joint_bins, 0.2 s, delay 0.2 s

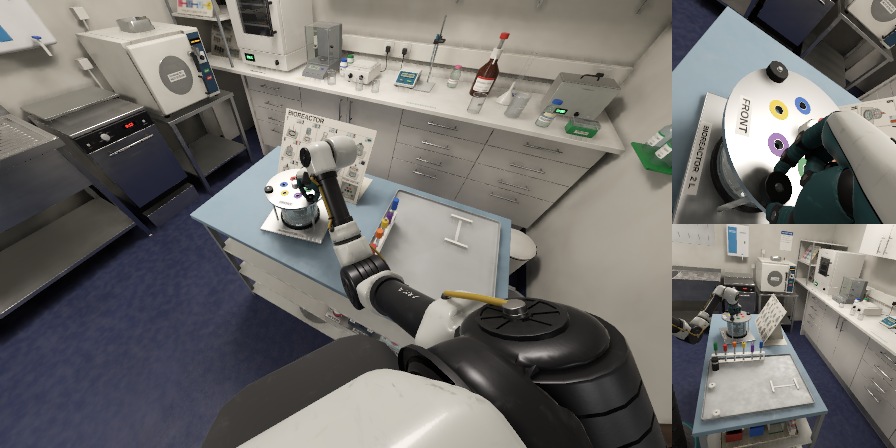R joints 36 1 91 17 -93 -21, 588 -188 183, 0 0 -100, 89 46 0, 12, tips 11 27 124, 18 65 125, 6 45 70, -10 42 62, -22 41 56. Torso joints 449. Base. Head -25 50. Camera 63 -36 688, 58 -27 -77, -42 -91 0

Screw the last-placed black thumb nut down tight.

128 128 128 128 128 128 52 126 121 129 128 135 129 128 128 128 128 128 128 128 128 128 128 128 128 128 128 128
